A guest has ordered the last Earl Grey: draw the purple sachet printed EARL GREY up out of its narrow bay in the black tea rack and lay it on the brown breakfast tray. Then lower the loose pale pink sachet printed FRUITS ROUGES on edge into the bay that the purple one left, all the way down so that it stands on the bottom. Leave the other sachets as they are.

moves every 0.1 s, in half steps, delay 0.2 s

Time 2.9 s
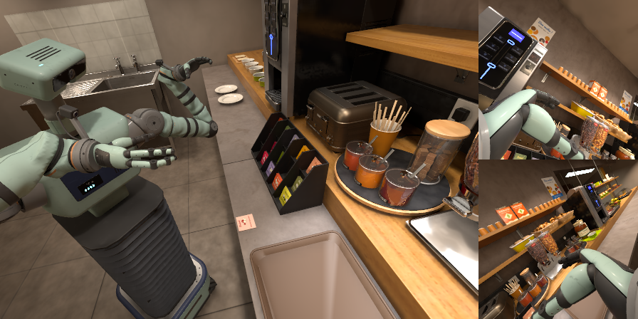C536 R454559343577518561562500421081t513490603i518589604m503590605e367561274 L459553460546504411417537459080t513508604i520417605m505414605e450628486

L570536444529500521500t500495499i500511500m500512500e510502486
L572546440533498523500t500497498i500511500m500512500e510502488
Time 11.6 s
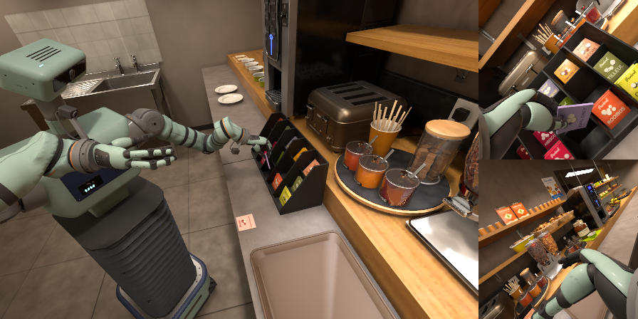C536 R454559343577518561562500421081t513490603i518589604m503590605e366561274 L513635428524597505405525481000t513462605i520451605m506450606e448642472

hold
hold
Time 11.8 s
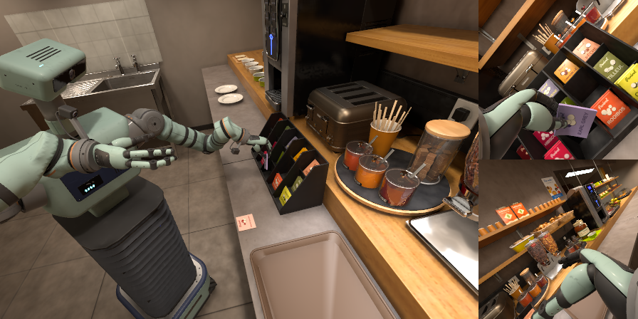C536 R454559343577518561562500421081t513490603i518589604m503590605e366561274 L513635428524597505405525481000t512462605i520451605m506450605e448642472

hold
hold
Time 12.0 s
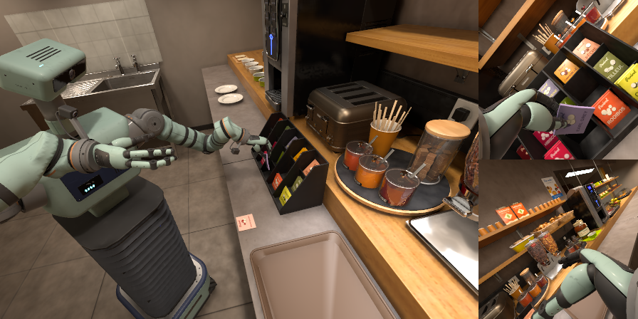C536 R454559343577518561562500421081t513490603i518589604m503590605e366561274 L513635428524597505405525481000t512462605i520451605m506450605e448642472

hold
hold
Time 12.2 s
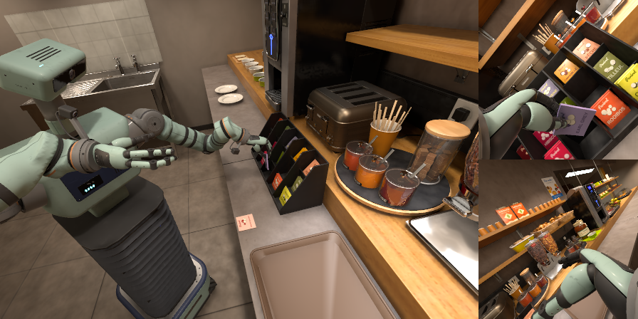C536 R454559343577518561562500421081t513490603i518589604m503590605e366561274 L513635428524597505405525481000t512461605i520451605m506450605e448642472

hold
hold
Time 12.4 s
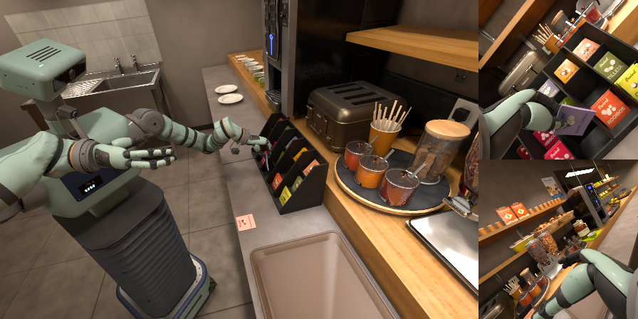C536 R454559343577518561562500421081t513490603i518589604m503590605e366561274 L513635428524597505405525481000t512461605i520451605m506450605e448642472

hold
hold
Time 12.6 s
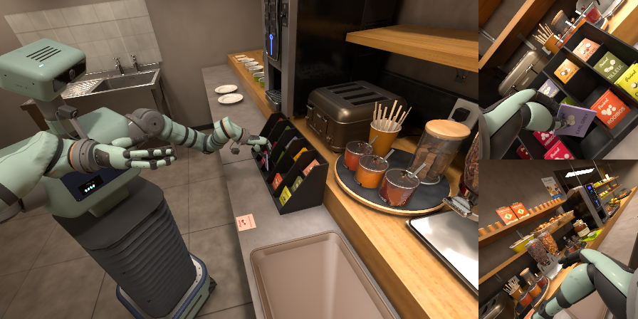C536 R454559343577518561562500421081t513490603i518589604m503590605e366561274 L513635428524597505405525481000t512461605i520451605m506450605e448642472

hold
hold
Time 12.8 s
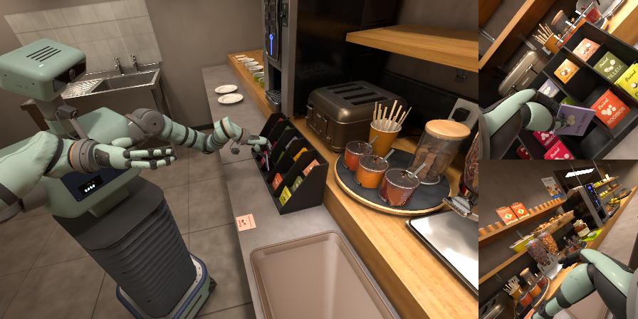C536 R454559343577518561562500421081t513490603i518589604m503590605e366561274 L513635428524597505405525481000t512461605i520451605m506450605e448642472

hold
hold
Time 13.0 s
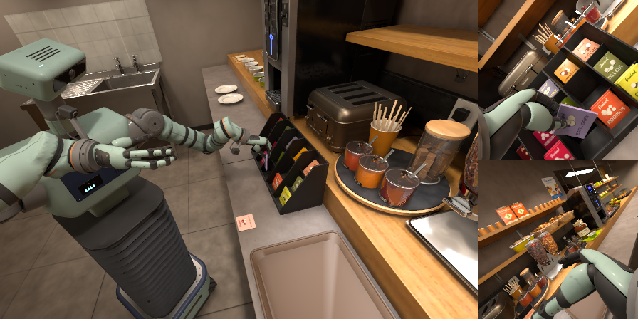C536 R454559343577518561562500421081t513490603i518589604m503590605e366561274 L513635428524597505405525481000t512461605i520451605m506450605e448642472

hold
hold
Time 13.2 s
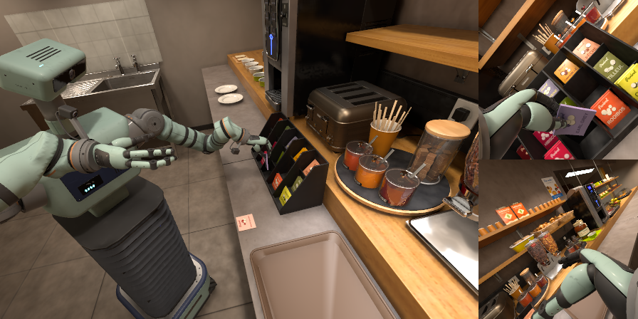C536 R454559343577518561562500421081t513490603i518589604m503590605e366561274 L513635428524597505405525481000t512461604i520451605m506450605e448642472

hold
hold
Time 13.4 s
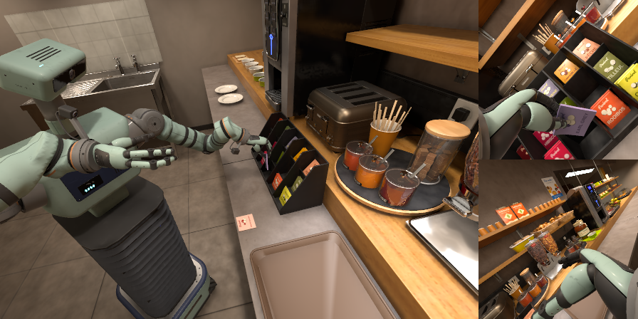C536 R454559343577518561562500421081t513490603i518589604m503590605e366561274 L513635428524597505405525481000t512461605i520451605m506450605e448642472

hold
hold
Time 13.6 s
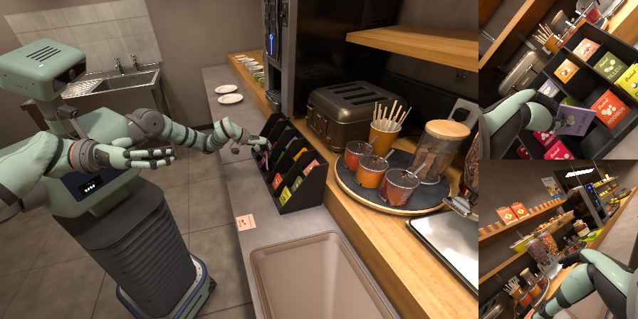C536 R454559343577518561562500421081t513490603i518589604m503590605e366561274 L513635428524597505405525481000t512461605i520451605m506450605e448642472

hold
hold
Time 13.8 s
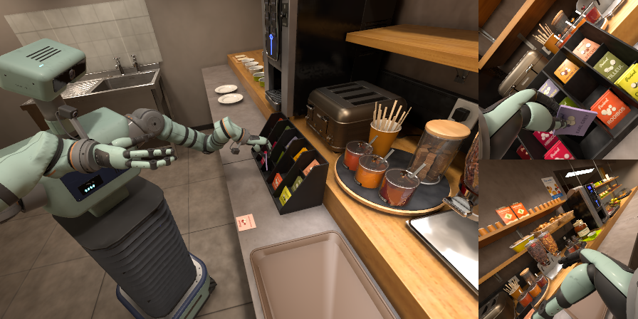C536 R454559343577518561562500421081t513490603i518589604m503590605e366561274 L513635428524597505405525481000t512461604i520451605m506450605e448642472

hold
hold
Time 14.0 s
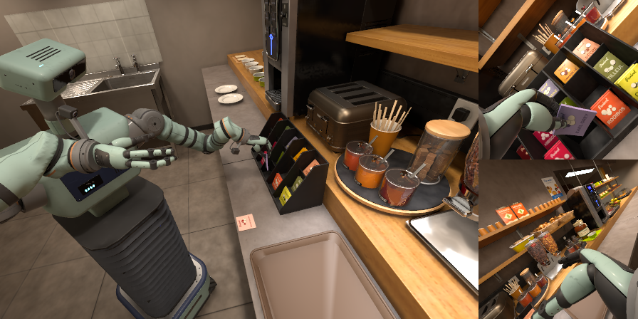C536 R454559343577518561562500421081t513490603i518589604m503590605e366561274 L513635428524597505405525481000t512461604i520451605m506450605e448642472

hold
hold
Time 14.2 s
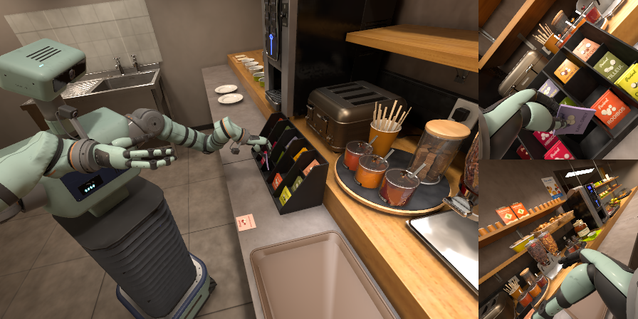C536 R454559343577518561562500421081t513490603i518589604m503590605e366561274 L513635428524597505405525481000t512461604i520451605m506450605e448642472

L496496484500502500500
L495496466500504500500
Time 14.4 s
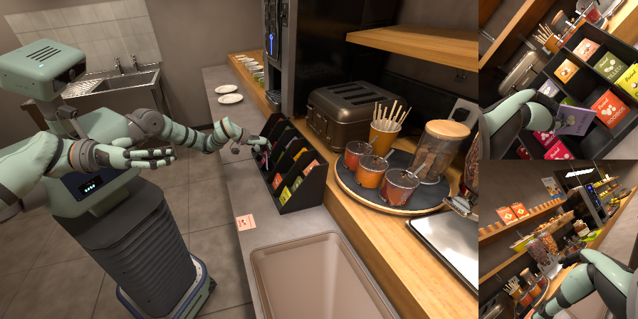C536 R454559343577518561562500421081t513490603i518589604m503590605e366561274 L513635428524597505405525481000t512461604i520451605m506450605e448642472

L491494446500508500500
L490494424500514498500
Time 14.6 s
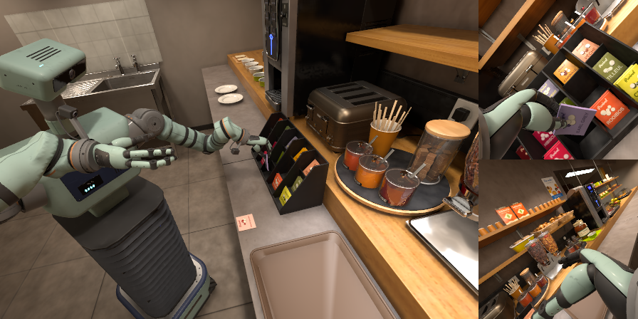C536 R454559343577518561562500421081t513490603i518589604m503590605e366561274 L513635426524597505405525481000t512461604i520451605m506450605e449642471

L495496406498516494500e527496451
L497498394498518492500e531490451
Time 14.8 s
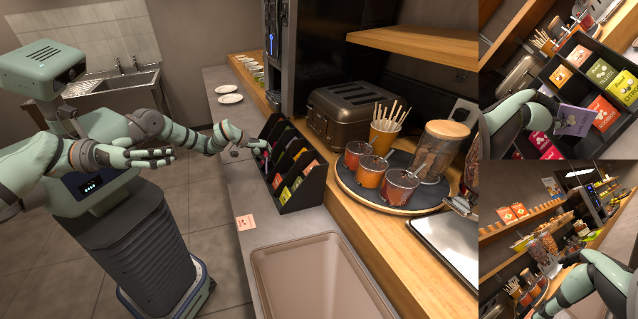C536 R454559343577518561562500421081t513490603i518589604m503590605e366561274 L512635421524597504404524484000t512461604i520451605m506450605e450643467

L499498390498518488500e531484455
L503500392498518484500e531480459
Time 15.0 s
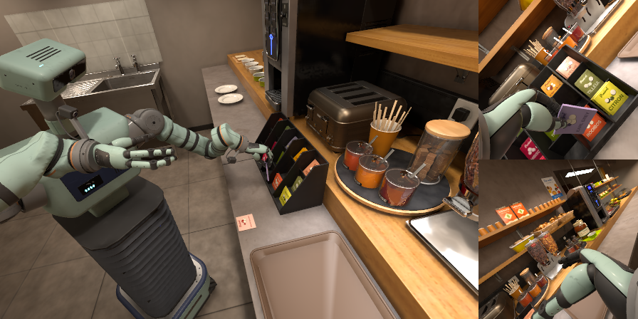C536 R454559342577518561562500421081t513490603i518589604m503590605e366561274 L512635410526596503404526490000t512461605i520451605m506450605e453643461

L505502392498520482500e531478463
L507502392496522482500
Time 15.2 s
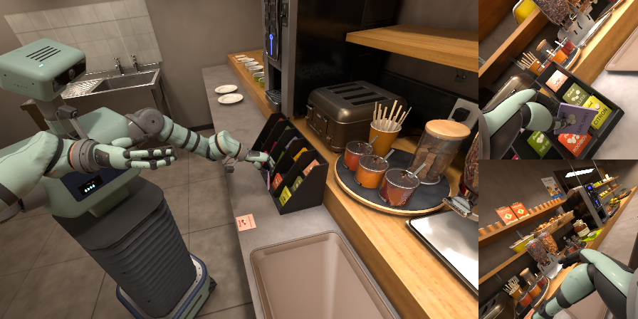C536 R454559342577518561562500421081t513490603i518589604m503590605e366561274 L512635398530595501405530496000t512461604i520451605m506450605e457642456

L507502392495526480500
L507504394495530480500
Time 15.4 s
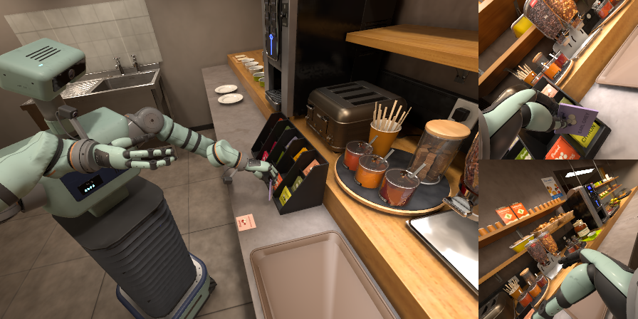C536 R454559342577518561562500421081t513490603i518589604m503590605e366561274 L513635386537593499407537503000t512461605i520451605m506449606e460639451

L507504400492532482500
L508504408492534482500e525466481
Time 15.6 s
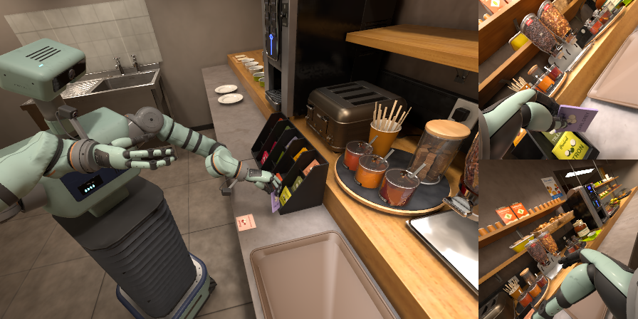C536 R454559342577518561562500421081t513490603i518589604m503590605e366561274 L515636373543590494411544511000t512461605i520451605m506449606e463637446

L508504414492536484500e524466485
L508504420492536486500e518472484
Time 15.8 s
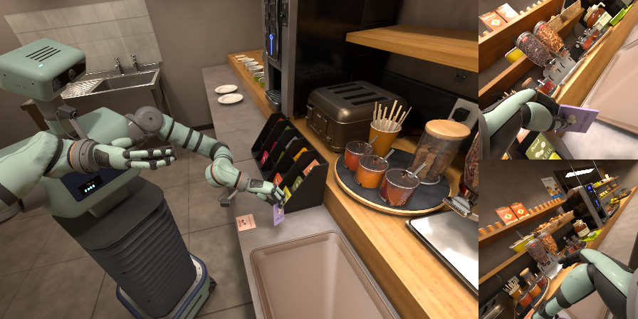C536 R454559342577518561562500421081t513490603i518589604m503590605e366561274 L516637362548587488416550520000t512461605i520451605m506449606e465634443

L508504424490536486500e516476482
L510506426490536486500e513478478
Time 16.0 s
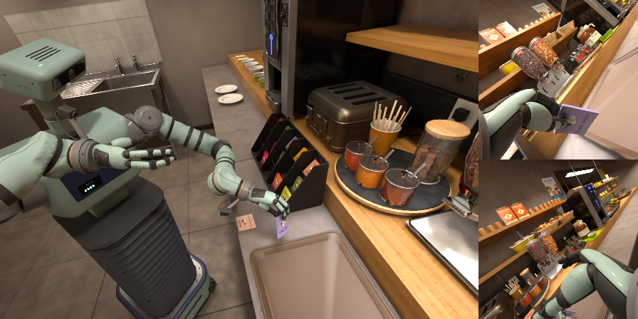C536 R454559342577518561562500421081t513490603i518589604m503590605e366561274 L517637352551583479422555529000t513461605i520451605m506450605e468631441

L512514430492532486500e509484472
L514522434492528488500
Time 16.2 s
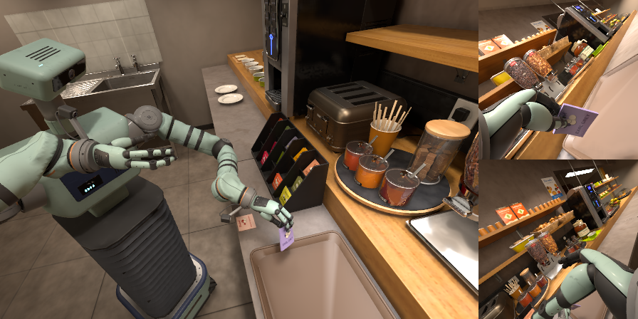C536 R454559342577518561562500421081t513490603i518589604m503590605e366561274 L518638343553580470430560537000t513461605i520450605m506450605e470628438

L517536448494522492500
L517544464498514496500
